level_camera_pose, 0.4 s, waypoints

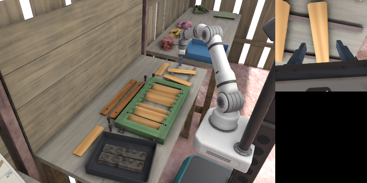R 357 837 1575, 1 100 -1, 19 1 98, 72. Base. Camera 1733, 1 58 81, 100 -2 0
R589709644501600499519501598072 B500500500

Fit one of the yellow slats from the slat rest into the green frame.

R594725642501600499519501598066
